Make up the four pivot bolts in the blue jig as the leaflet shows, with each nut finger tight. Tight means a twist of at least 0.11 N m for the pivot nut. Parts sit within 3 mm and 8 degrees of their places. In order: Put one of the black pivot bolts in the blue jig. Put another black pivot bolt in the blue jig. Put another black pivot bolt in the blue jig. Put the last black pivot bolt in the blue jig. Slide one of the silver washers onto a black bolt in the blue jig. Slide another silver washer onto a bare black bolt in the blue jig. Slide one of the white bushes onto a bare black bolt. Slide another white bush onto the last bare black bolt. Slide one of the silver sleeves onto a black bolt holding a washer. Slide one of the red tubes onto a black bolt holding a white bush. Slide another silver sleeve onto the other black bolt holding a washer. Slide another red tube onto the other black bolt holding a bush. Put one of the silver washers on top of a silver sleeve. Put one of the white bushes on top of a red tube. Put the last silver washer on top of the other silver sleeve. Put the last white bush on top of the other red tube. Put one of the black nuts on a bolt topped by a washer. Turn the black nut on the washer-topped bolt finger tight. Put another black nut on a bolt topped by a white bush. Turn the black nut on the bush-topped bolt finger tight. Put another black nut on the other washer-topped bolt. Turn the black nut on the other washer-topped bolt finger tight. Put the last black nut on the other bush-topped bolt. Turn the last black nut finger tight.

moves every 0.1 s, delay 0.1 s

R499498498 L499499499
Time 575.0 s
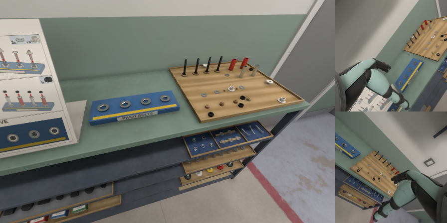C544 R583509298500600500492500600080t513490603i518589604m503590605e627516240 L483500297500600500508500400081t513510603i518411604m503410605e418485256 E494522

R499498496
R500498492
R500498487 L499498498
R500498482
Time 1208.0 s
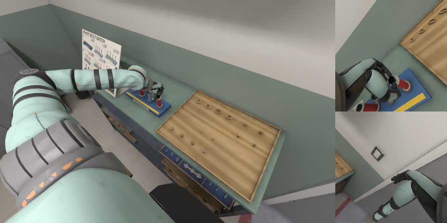C551 R627519247500600500565500576080t513490603i518589604m503590605e611518169 L483623378500600498460498408012t515478590i514443592m505464562e407563331 E540547

L500497500502489500500
hold
hold
hold
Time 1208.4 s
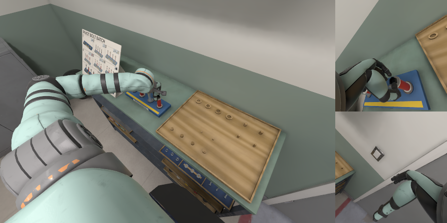C551 R627519247500600500565500576080t513490603i518589604m503590605e611518169 L483622379500600500478500402012t515478590i514443592m505464562e407565331 E540547

hold
L499500499
hold
hold
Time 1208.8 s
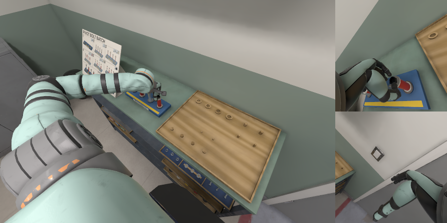C551 R627519247500600500565500576080t513490603i518589604m503590605e611518169 L483623379500600500478500402012t515478590i514443592m505464562e408565331 E540547

hold
Lt500495500i501505500
hold
Li501505500
Lt500503500i501505500
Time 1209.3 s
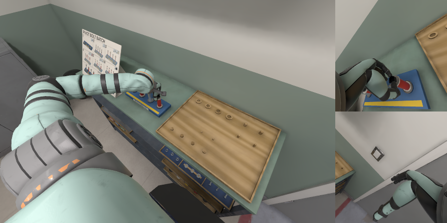C551 R627519247500600500565500576080t513490603i518589604m503590605e611518169 L483623379500600500478500402006t515474590i515447592m505464562e408565331 E540547

L500499499499500500500t500502500i500502499
Lt500498499i500503498m500500498
Lt500493497i500504497m500500497
hold
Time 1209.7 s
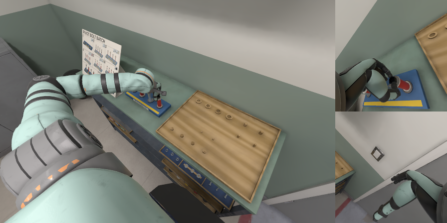C551 R627519247500600500565500576080t513490603i518589604m503590605e611518169 L483623378500600499478499402006t515475590i515449591m505464561e408565331 E540547

L499498499500513500500t501493498i501506498m500500497
L500499499500535500500t501493498m500500497
L500499498500547500500
L500499498500547499500m500500497e497480499
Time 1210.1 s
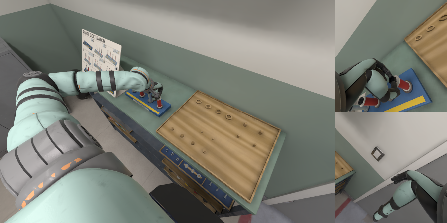C551 R627519247500600500565500576080t513490603i518589604m503590605e611518169 L483623378499600499439498421005t515474590i515449591m505464557e405557330 E540547

L500499500500545499500
L500498502500544499500e504515502
L500498501500544499500m500500498
L500499499500547499500
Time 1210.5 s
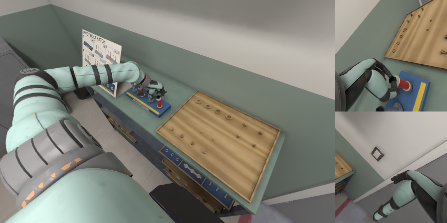C551 R627519248500600500565500576080t513490603i518589604m503590605e611518169 L483623379499600500403499478005t515474590i515449592m505464555e406561331 E540547

L500499498500552499500
L501498498500554500500m500499499
L501498498500554500500
L501498499500540500500
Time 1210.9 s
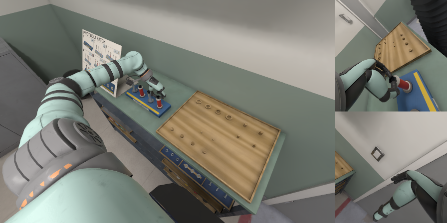C551 R627519248500600500565500576080t513490603i518589604m503590605e611518169 L483623378501600500417500555006t515474590i515449592m505463553e420571338 E540547

L500498499500518501500
hold
hold
hold
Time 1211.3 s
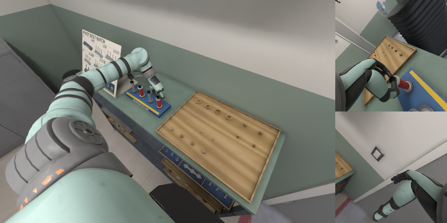C551 R627519247500600500565500576080t513490603i518589604m503590605e611518169 L483623378500600500426500568006t515474591i515449592m505463553e423572340 E540547

hold
hold
hold
L500498499
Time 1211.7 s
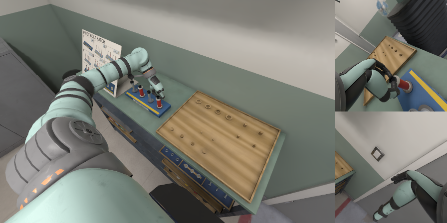C551 R627519247500600500565500576080t513490603i518589604m503590605e611518169 L483623378500600500426500568006t515474591i515449592m505463553e423572340 E540547

L500498499
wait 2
Lt500495498i501505498
Lt500499499i500501499
Lt500501500i500499500
Lt500502500i500498500
Lt500502500i500498500
Lt500503500i500498500
Lt500503500i500497500
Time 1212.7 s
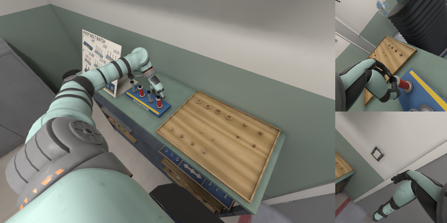C551 R627519247500600500565500576080t513490603i518589604m503590605e611518169 L484623378500600500426500568010t515477591i515446592m505463553e423572340 E540547

Li500496500m500500502
Lt499500500i499497500m500500505
Lm500501506
L500498499500495500500m500501506
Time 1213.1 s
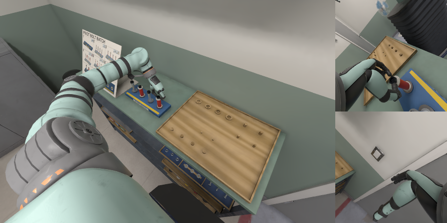C551 R627519247500600500565500576080t513490603i518589604m503590605e611518169 L484623378500600500426500568013t514479591i514443592m505463557e423572340 E540547

L500499499500475500500m500500504
L499499500500455500500m500500503
L498498500500447500500
L498498500500446500500
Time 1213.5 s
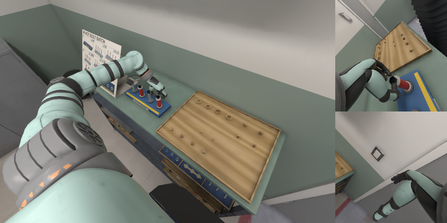C551 R627519247500600500565500576080t513490603i518589604m503590605e611518169 L483623378498600500401498516012t514478591i514443592m505464562e412568334 E540547

L499499500501449499500
L499499499501452499500
L500498498500454499500e493481496
L501498498500456499500e495506495
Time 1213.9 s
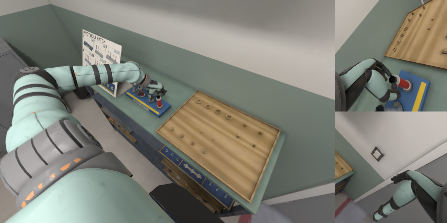C551 R627519248500600500565500576080t513490603i518589604m503590605e611518169 L483623379498600499417498445012t514478591i514443592m505464562e405556330 E540547

L500499499501455499500
L498498500502450500500
L498497500502455500500
L500497500502475500500
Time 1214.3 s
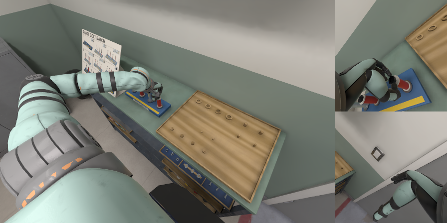C551 R627519247500600500565500576080t513490603i518589604m503590605e611518169 L483623379500600499472499404012t514478591i514443592m505464562e407565330 E540547

hold
hold
hold
hold
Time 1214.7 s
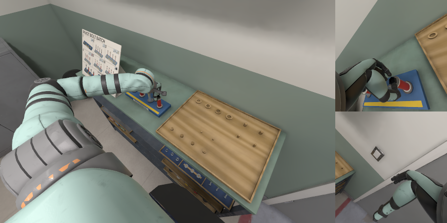C551 R627519247500600500565500576080t513490603i518589604m503590605e611518169 L483623379500600500478500402012t514478591i514443592m505464562e408567331 E540547

Lt500498500i500502500
Lt501495500i501505500
Li501505500
Li501506500
Lt500501500i501506500
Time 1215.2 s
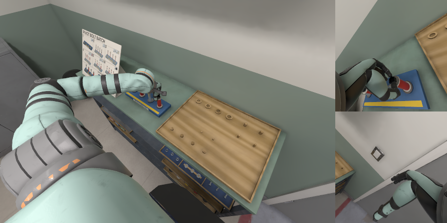C551 R627519247500600500565500576080t513490603i518589604m503590605e611518169 L483623379500600500478500402007t515475591i515447592m505464562e408567331 E540547

Lt500501499i500502498
Lt500498498i500503497m500500498
Lt501493497i501504497m500500497
L499498499500501500500
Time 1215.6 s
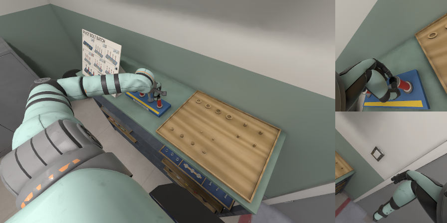C551 R627519247500600500565500576080t513490603i518589604m503590605e611518169 L483623379500600500478500402006t515475590i515449591m505464561e408567331 E540547

L500499499500519500500t500493498i501506498m500500497
L500499498499541500500m500500497
L500499498499549500500
L500499500500548499500m500500497
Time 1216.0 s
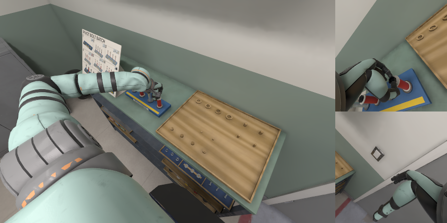C551 R627519247500600500565500576080t513490603i518589604m503590605e611518169 L483623378499600499441498419006t514474590i515449591m505464557e404558330 E540547

L499499501500546499500
L499499501500546499500e505516503
L500498500500547499500t501493497m500499498
L501498498500551499500
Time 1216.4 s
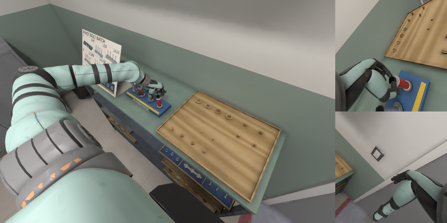C551 R627519247500600500565500576080t513490603i518589604m503590605e611518170 L483623379498600500403498477005t514474590i515449591m505464555e407562331 E540547

L501499498499554499500
L501499498499555499500
L501498498500550500500
L501498498500529500500
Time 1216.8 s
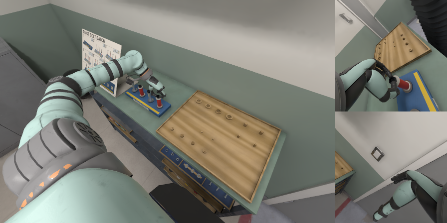C551 R627518247500600500565500576080t513490603i518589604m503590605e611518169 L483623378500600500416500554006t515474590i515449592m505463553e421571339 E540547

L500498498500510500500
hold
hold
hold
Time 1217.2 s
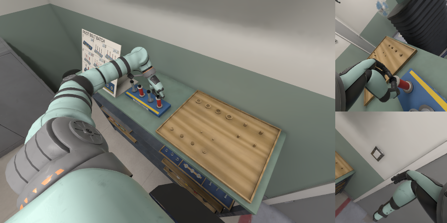C551 R627518247500600500565500576080t513490603i518589604m503590605e611518169 L483622378500600500427500568006t515474590i515449592m505463553e423571340 E540547

Lt500494497m500500499
Lt500497499i500503499
Lt500501500i500500501m500500501
Li500499500m500500501
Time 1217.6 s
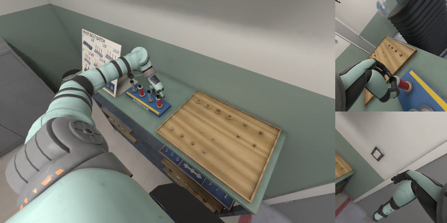C551 R627518247500600500565500576080t513490603i518589604m503590605e611518169 L483622378500600500427500568007t515475590i515449592m505463553e423571340 E540547

Lt500502500i500498500
Lt500502500i500497499
Lt500504501i500496499
Lt500503500
Lt500501500m500501503
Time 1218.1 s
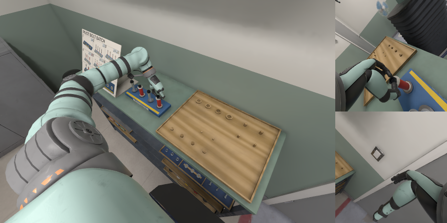C551 R627518247500600500565500576080t513490603i518589604m503590605e611518169 L483622378500600500427500568012t515478591i515445591m505463554e423571340 E540547

L500499499500485500500m500500505
L499499500500463501500m500501506
L498498500500450500500m500500505
L498498499500446499500m500500504
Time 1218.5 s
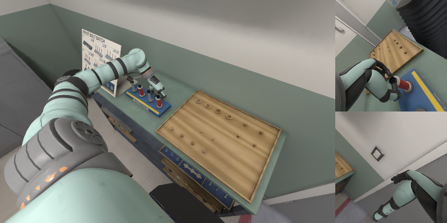C551 R627519247500600500565500576080t513490603i518589604m503590605e611518169 L483623378499600500407499537012t515479591i515444591m505463559e413568334 E540547

L498499500501447500500i499499500
L499499500501450500500
L501498499501453499500
L501498497500456499500e495492496
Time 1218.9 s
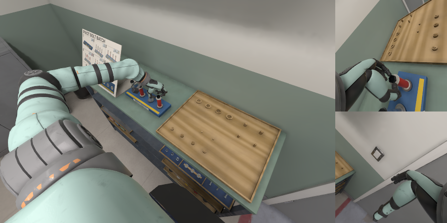C551 R627518247500600500565500576080t513490603i518589604m503590605e611518170 L483623379497600499409497459013t515479591i514443591m505463562e405555331 E540547

L500498498500457498500e497517495
L499499499501452499500
L498498500502449500500
L499497501502464500500
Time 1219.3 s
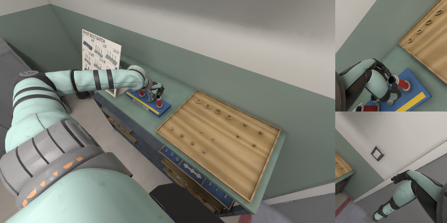C551 R627519247500600500565500576080t513490603i518589604m503590605e611518169 L483623378500600498457498410013t515479591i514443591m505463562e406564330 E540547

L501497500502486500500
L500498499
hold
hold
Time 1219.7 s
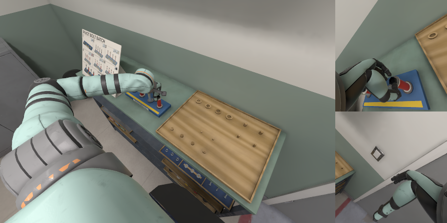C551 R627519247500600500565500576080t513490603i518589604m503590605e611518169 L483623379500600500478500402013t515479591i514443591m505463562e407566331 E540547

hold
hold
L499499499
hold
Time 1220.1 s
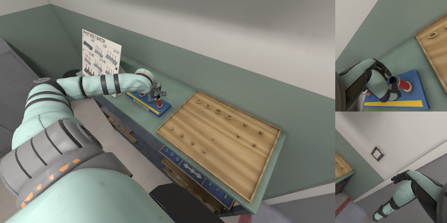C551 R627519247500600500565500576080t513490603i518589604m503590605e611518169 L483623379500600500478500402013t515479591i514443591m505463562e407566331 E540547

hold
Lt500498500i500501500
Lt500495500i501505501
hold
L500499499i501505500
Lt500498500i500506500
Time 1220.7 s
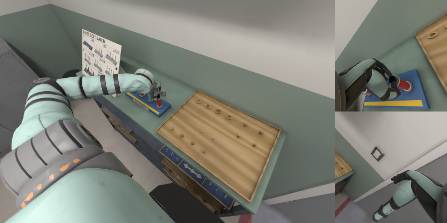C551 R627519247500600500565500576080t513490603i518589604m503590605e611518169 L483623378500600500478500402007t515475591i515447592m505463562e407566331 E540547

Lt500502499i500502499
Lt500499498i501504498m500500499
Lt500495497i501505496m500500497
L499499499499501500500i501505497
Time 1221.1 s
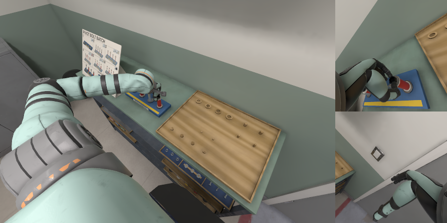C551 R627519247500600500565500576080t513490603i518589604m503590605e611518169 L483623378500600500478500402006t515475590i515449591m505463561e407566331 E540547

L499499499499519500500t501493498i501506498m500500497
L500499499499541500500m500500497
L500499498500548500500
L500499499501546499500i501507497m500500497
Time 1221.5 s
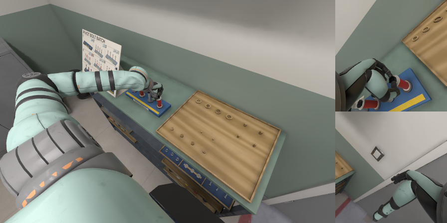C551 R627519247500600500565500576080t513490603i518589604m503590605e611518169 L483623378499600499434498425006t515475590i515449592m505463557e404558330 E540547

L500499500500544499500
L499499501500544500500
L500499500500545499500m500500498
L501498499499549499500
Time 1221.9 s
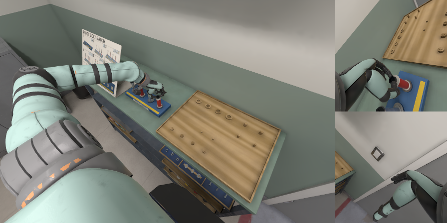C551 R627519247500600500565500576080t513490603i518589604m503590605e611518169 L483623378499600500402499483006t515475590i515449592m505463555e406560331 E540547

L501498498499553499500
L501499498500555499500m500499499
L500499498500553500500
L500498498500534501500
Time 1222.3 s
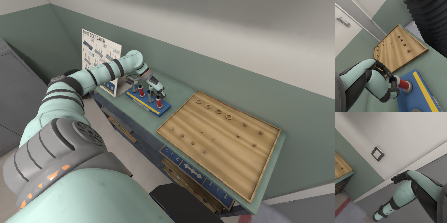C551 R627519247500600500565500576080t513490603i518589604m503590605e611518169 L483623378500600500420500559006t515475590i515449592m505462553e420570339 E540547

L501498498500512501500
hold
hold
Lt500494497i501506497
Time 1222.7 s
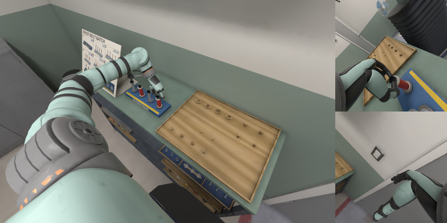C551 R627519247500600500565500576080t513490603i518589604m503590605e611518169 L483623378500600500426500568006t515475590i515449592m505462553e423571340 E540547

Lt500497499i500503499
Lt500501500i500499500
hold
Lt500502500i500498500
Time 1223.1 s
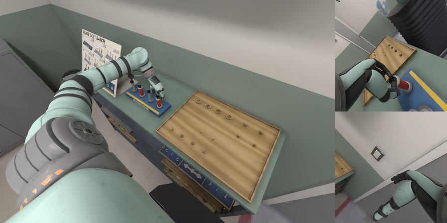C551 R627519247500600500565500576080t513490603i518589604m503590605e611518169 L483623378499600500426500568008t515476591i515448592m505462553e423571340 E540547

Lt500503500i500498500
Lt500504500i500496499
Li500497500
Lt499500500i499497500m500501504
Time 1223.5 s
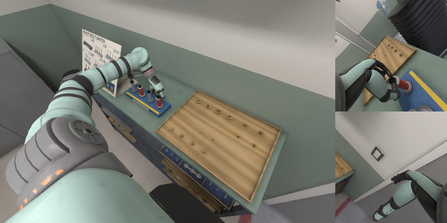C551 R627519247500600500565500576080t513490603i518589604m503590605e611518169 L483623378499600500426500568013t515479591i515445591m505462553e423571340 E540547

L499499500500484500500m500500505
L499499500500461500500m500500505
L498498499500449500500m500500505
L498498499501446499500m500501504
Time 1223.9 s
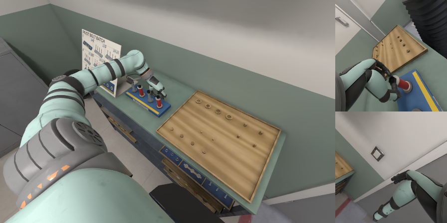C551 R627519247500600500565500576080t513490603i518589604m503590605e611518169 L483623378498600499403499525013t514478591i514443592m505463559e413567334 E540547

L499498500501448499500m500501503
L500498500501452499500
L500499499500455499500m500500501
L500499498500457499500e495492496
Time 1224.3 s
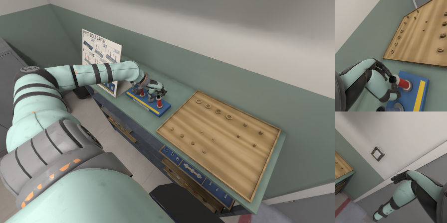C551 R627519247500600500565500576080t513490603i518589604m503590605e611518170 L483623379499600499413498451012t514478591i514443592m505464562e405554331 E540547

L500498498500457500500e496517495
L499498499501452500500
L498498500502449500500
L499497500502465499500
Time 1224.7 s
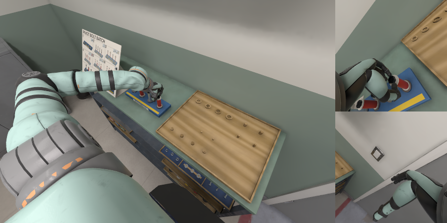C551 R627519247500600500565500576080t513490603i518589604m503590605e611518169 L483623378500600498466498406012t514478591i514443592m505464562e406563330 E540547

L500497500502486500500
hold
hold
Lt500498500i500502500
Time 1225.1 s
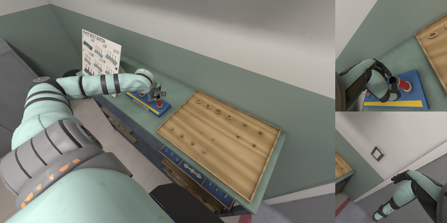C551 R627519247500600500565500576080t513490603i518589604m503590605e611518169 L483623379500600500478500402012t514478591i514443592m505464562e407566331 E540547

Lt501495500i501505500
hold
Li501505500
Lt500501500
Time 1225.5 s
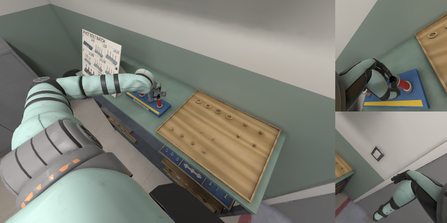C551 R627519247500600500565500576080t513490603i518589604m503590605e611518169 L483623379500600500478500402007t515475591i515447592m505464562e407566331 E540547

Lt500501499i500502499
Lt500497498i500504497m500500498
Lt501494497i501506497m500500497
L500499499500501500500i501505497
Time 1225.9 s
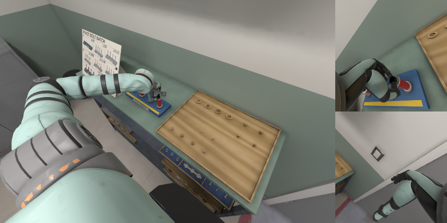C551 R627519247500600500565500576080t513490603i518589604m503590605e611518169 L483623379500600500478500402006t515475590i515449591m505463561e407566331 E540547

L500499499499519500500t500493498i501506498m500500497
L500499498499541500500t500493498m500500497
L500499498500548500500
L500499499500546499500m500500497
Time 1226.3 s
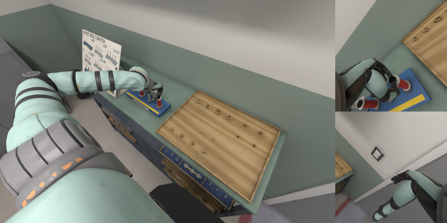C551 R627519247500600500565500576080t513490603i518589604m503590605e611518169 L483623378499600499435498424006t515474590i515449591m505463557e404557330 E540547

L499499501500544499500
L499499502500544500500
L500499500500545499500i501507497m500500498
L501498498500549498500
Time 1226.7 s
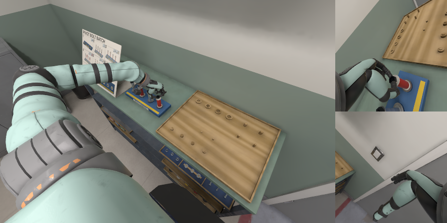C551 R627519247500600500565500576080t513490603i518589604m503590605e611518169 L483623379499600500402499483005t515474590i515449592m505463555e407560331 E540547

L501498498500553499500
L501499498499555500500
L501499498499552500500m500499499
L500499498500533500500
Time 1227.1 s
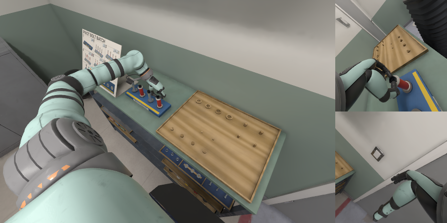C551 R627519247500600500565500576080t513490603i518589604m503590605e611518169 L483623378500600500419500559006t515474590i515449592m505463553e421570339 E540547

L500498498500513501500
hold
hold
Lt500494497i501506497
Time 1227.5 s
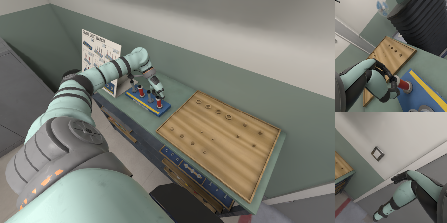C551 R627519247500600500565500576080t513490603i518589604m503590605e611518169 L483623378500600500427500568006t515474590i515449592m505462553e423571340 E540547

Lt500498499i500502499
Lt500501500i500499500
Lt500501500
Lt500502500i500498500
